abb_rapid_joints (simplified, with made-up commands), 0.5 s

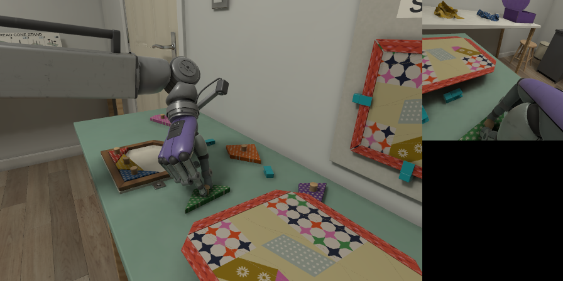R joints -13 82 225 -39 -99 154, 739 6 25, 35 -27 -89, -67 -74 -4, 0, tips 16 37 122, 16 62 122, 7 33 77, -8 29 70, -16 30 61. Torso joints 596. Base. Camera 619 -396 299, 29 87 -40, 95 -32 0
MoveAbsJ [-12.5,82.4,225.3,-39.0,-99.4,153.5], v10, fine, tool0;
g_MoveTo 0.0;
Set_thumb [15.8,37.2,121.6];
Set_index [15.9,62.5,122.3];
Set_middle [6.6,32.6,76.9];
Set_ring [-8.1,29.2,70.3];
Set_little [-16.3,30.3,61.2];
Set_torso [596.2];
Set_base [0.0,0.0,0.0];

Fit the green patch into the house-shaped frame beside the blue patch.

MoveAbsJ [-12.5,83.2,224.3,-39.2,-100.1,153.0], v20, fine, tool0;
Set_thumb [15.5,41.1,120.6];
Set_index [16.0,59.3,122.3];
Set_middle [6.7,33.3,76.3];
Set_ring [-8.0,29.7,68.2];
Set_little [-16.3,31.5,62.3];
Set_base [0.1,0.0,0.0];
